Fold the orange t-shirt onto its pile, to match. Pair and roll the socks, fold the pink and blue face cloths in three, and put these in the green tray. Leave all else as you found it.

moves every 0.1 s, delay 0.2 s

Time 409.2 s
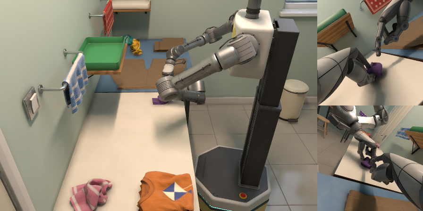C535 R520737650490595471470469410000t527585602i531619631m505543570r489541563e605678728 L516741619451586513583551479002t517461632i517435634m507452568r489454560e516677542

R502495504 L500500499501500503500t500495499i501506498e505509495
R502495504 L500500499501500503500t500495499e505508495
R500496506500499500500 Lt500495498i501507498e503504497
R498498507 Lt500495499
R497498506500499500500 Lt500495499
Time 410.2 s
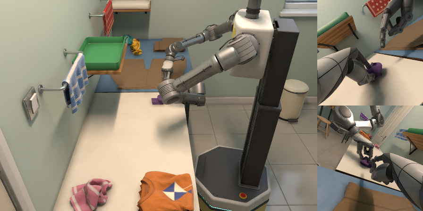C535 R519734657490595470472469409000t527585602i531619631m505543570r489541563e606675730 L515741619446583514581556480000t517460633i517436634m507452568r489454560e518681540

R497498506501499500500 Lt500495499
R498498506 Lt500495499
R498498506500499500500 Lt500494498i501507498
R498498506 Lt500494498
R497498507500498500500 Lt500494498
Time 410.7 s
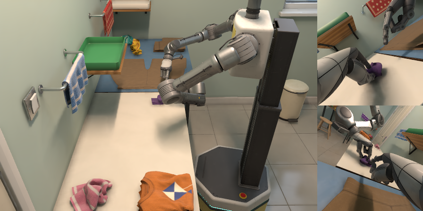C535 R518733661491595470474469409000t527585602i531619631m505543570r489541563e605674731 L515741619446583514581556480000t517460633i517436635m507452568r489454560e518680540

R497498507 Lt500495498i501508498
R498498506 Lt500495498
R498498505500499500500 Lt500494499
Lt500494499
R500499500 Lt500494499
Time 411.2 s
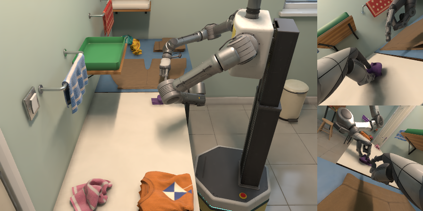C535 R516733665492595470476469408000t527585602i531619631m505543570r489541563e604673731 L515741619446583514581556480000t517460633i517436635m507452568r489454560e518680540

Lt500493498i501509498
Lt500493498
Lt500493498i501509497
Lt500492498i501510497
Lt500492498
Lt501492497
Lt501492497
Lt501492498
Lt501492498
L500498499499500497500t501492498
L499495499498500493500t501492497
L498493500498499490500t501492497
L498492500498499489500t501492498
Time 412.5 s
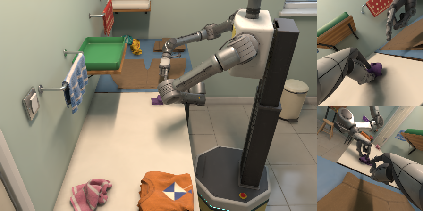C535 R516733665492595470477469408000t527585602i531619631m505543570r489541563e603673731 L515741619447584513581554480000t517460634i517436635m507452568r489454560e518680540

L499492500497499489500t501492498
L499492499497500490500t501491498e492487495
L498493499498500489500t501491497e491486495
L497493500498499489500t501491497i502510497
L497493499498499488500t501491497
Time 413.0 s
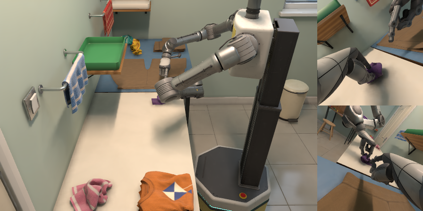C535 R516733665492595470477469408000t527585602i531619631m505543570r489541563e603673731 L515738619464593508590537478000t517460634i517437635m507452568r489454560e514675536

L497493500498499489500t501491497
L497494499497499489500t500491497
L497494500497499488500t501491497e494487496
L497493500498498488500t501491497e494487496
L497493499498498489500t501491497e494488496
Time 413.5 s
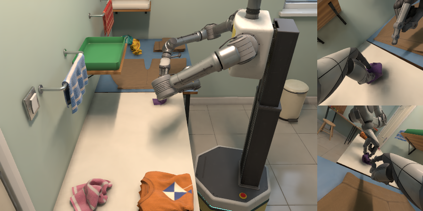C535 R516733665492595470477469408000t527585602i531619631m505543570r489541563e603673731 L514735619484599504596516479000t517459634i518437635m507452568r489454560e511670533

L496494499498499488500t501491497e495489496
L495495499498498487500t501491497e495489496
L494496499498498487500t501491497e496489496
L494496499498498488500t501491497e496490497
L494496499498498488500t501491497e496490498
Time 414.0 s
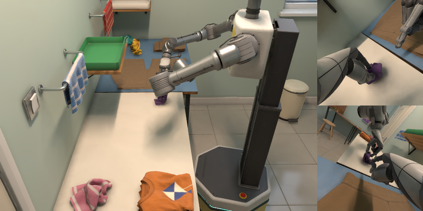C535 R516733665492595470477469408000t527585602i531619631m505543570r489541563e603673731 L513733619506600499598494482000t517459634i518437635m507452568r489454560e508664531

L494496499498497487500t501491497
L494496499498497487500t501491497
L494496499498498487500t501491497
L494497499499498488500t501491497
L494498499499498488500t501491497
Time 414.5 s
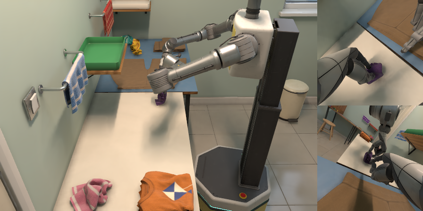C535 R516733665492595470477469408000t527585602i531619631m505543570r489541563e603673731 L510731619529595496595470487000t517459634i518437635m507452568r489454560e506659530

L494499499499498489500t501491497
L494500500499498489500t501491497
L495500499499498489500t501491497
L495500499500498489500t501491497
L494500499500498489500t501491497
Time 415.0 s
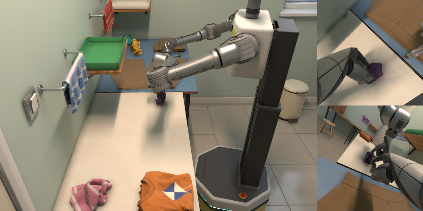C535 R516733665492595470477469408000t527585602i531619631m505543570r489541563e603673731 L507730619550587495586450491000t517459634i518437635m507452568r489454560e506657530

L494500499499498489500t501491497
L494500498499499489500t501491497e498496509
L495500498499498489500t501491497
L494502499499498488500t501491497
L494504499500498488500t501491497
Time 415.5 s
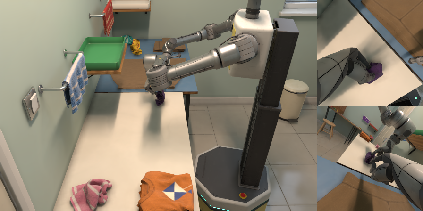C535 R516733665492595470477469408000t527585602i531619631m505543570r489541563e603673731 L505731619567574495574433495000t517459634i518437635m507452568r489454560e505656532

L494505498500499488500t501491497
L494504498500498488500t501491497
L494505499500498487500t501491497
L494505499499498487500t501491497
L494506499499499487500t501491497
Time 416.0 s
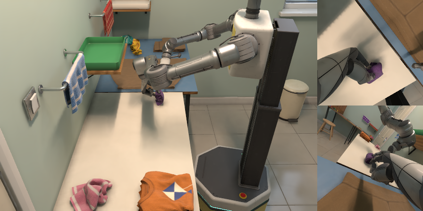C535 R516733665492595470477469408000t527585602i531619631m505543570r489541563e603673731 L502732619582558497557418498000t517459634i518438635m507452568r489454560e506658537

L494505498500499488500t501491497
L497503498500499492500t501491497
L500501498500499497500t501491497
L501499499t501491497
L501499499500500500500t501491497
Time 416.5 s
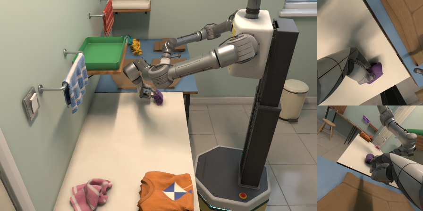C535 R516733665492595470477469408000t527585602i531619631m505543570r489541563e603673731 L499734619592538499538408500000t517459634i518438635m507452568r489454560e508662546

Lt501491497
Lt501491497
Lt501491497
Lt501491497
L501498499t501491497
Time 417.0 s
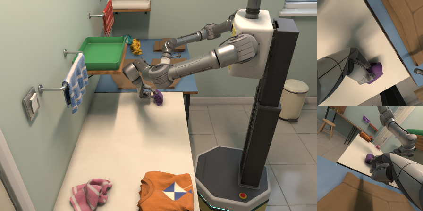C535 R516733665492595470477469408000t527585602i531619631m505543570r489541563e603673731 L499734619593538499538407500000t517459634i518438635m507452568r489454560e508662547

Lt501491497
Lt501491497
L502499499t501491497
Lt501491497
Lt501491497
Lt501491497
Lt501491497
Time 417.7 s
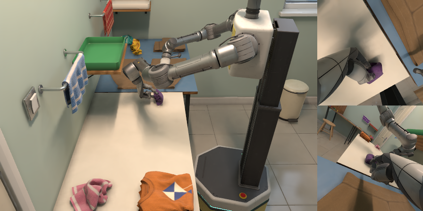C535 R516733665492595470477469408000t527585602i531619631m505543570r489541563e603673731 L500734619593538499538407500000t517459634i518438635m507452568r489454560e508662547

Lt501491497
Lt501491497
L500501495501496500500t501491497
L499504490501490500500t501491497
L497505488500489504500t501491497
L496504490499492509500t501491497
L496501494499495509500t501493498i501507498m500500502r500500501
L498498497t500498499i500504499r500501506
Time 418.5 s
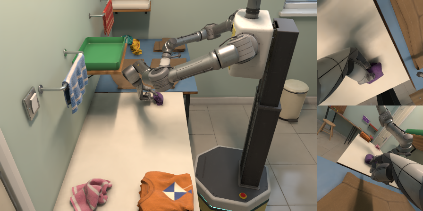C535 R516733665492595470477468408000t527585602i531619631m505543570r489541563e603673731 L499736617591539509539408504000t517459634i518438635m507452568r489454560e508663540

L498497499t499505500i499497500m500501506r500503508
L497496499t499509500i499493500m500501510r500501506
L494493498500500504500t499509500i499492500r500501506
L489489497499500510500t499503500i499498500
L490487497498501513500t500502500i500499500m499500502
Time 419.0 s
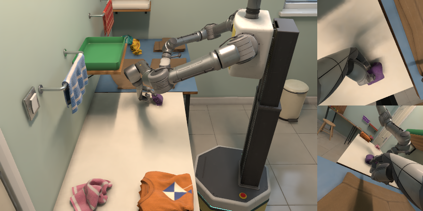C535 R516733665492595470477469408000t527585602i531619631m505543570r489541563e603673731 L497736616588547513546412506004t516464634i517434635m507453574r489456567e507662536

L495488498498502513500i500499500e495485494
L499488499499502513500t499504500i500495500m500500501
L500487499499502513500t500501500i500499500m500500501
L500488499498503512500t499503500i499496500
L500488499498503512500t500501500i500499500
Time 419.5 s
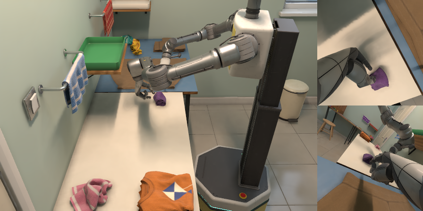C535 R516733665492595470477469408000t527585602i531619631m505543570r489541563e603673731 L492731615576564510564423507012t515470634i517429635m507453580r489456571e505655531

L503490499499502513500t499504500i499496500
L508492499499502514500t500501500i500499500
L512494500499503514500t500504500i500496500
L512494501499503515500t500501500i500499500
L512494501500503515500t500504500i500496500
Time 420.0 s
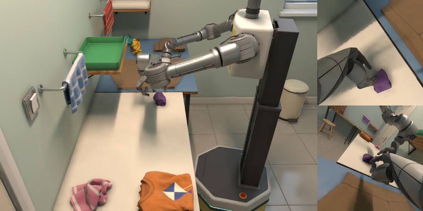C535 R516733665492595470477468408000t527585602i531619631m505543570r489541563e603673731 L492727615559581505581441506018t515473634i516425635m507453580r489456571e504650527

L512494501500503514500t500501500i500499500
L512495500499503514500t499504500i499496500e499498503
L512495501499503515500t500501500i500499500
L511496501500503514500t500504500i500496500
L510498500500503512500t500501500i500499500
